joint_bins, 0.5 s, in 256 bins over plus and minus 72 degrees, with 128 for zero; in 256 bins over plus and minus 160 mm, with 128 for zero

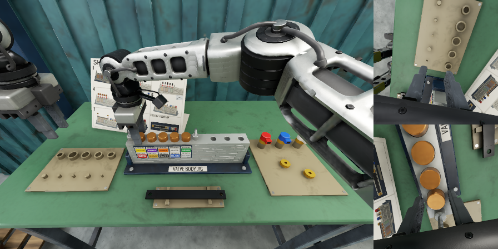R joints 104 -7 -106 64 -70 80 -15, 465 90 127, 1 0 -100, -99 13 -1, 41. L joints 119 56 -110 102 -74 91 -54, 436 275 201, 1 0 -100, 99 -12 1, 30. Torso joints 438. Base. Head -8 40. Camera 124 -12 441, 76 -10 -64, -13 -99 0

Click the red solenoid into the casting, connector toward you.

131 129 130 128 130 131 127 95 128 128 128 128 128 128 128 71 128 128 128 128 128 128
